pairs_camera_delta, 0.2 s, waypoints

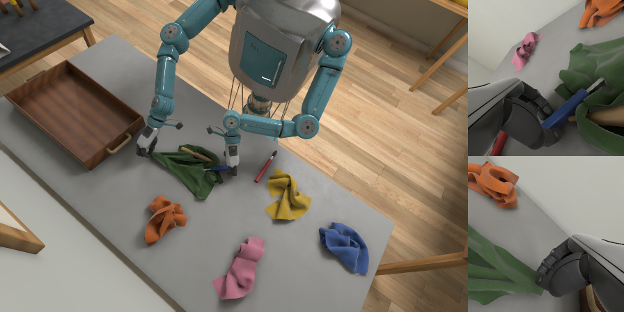R -355 -12 1060, -20 56 80, -57 60 -56, 0, tips 16 43 122, 21 56 124, 5 57 124. L -22 49 1085, -12 47 87, -23 -87 44, 26, tips 15 -26 124, 21 -68 125, 4 -67 125. Base. Camera 1792, 12 -47 -87

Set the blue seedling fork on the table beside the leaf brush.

R: grip=+1 thumb thumb_x=+0 thumb_y=+5 thumb_z=-2 index index_x=+0 index_y=-5 index_z=-2 middle middle_x=+0 middle_y=-1 middle_z=+0 | L: position x=+0 y=+0 z=+0 grip=-7 thumb thumb_x=+0 thumb_y=-3 thumb_z=+0 index index_x=+0 index_y=+5 index_z=+0 middle middle_x=+0 middle_y=+5 middle_z=+0 | base forward=+0 left=+0 turn_left=+0.0
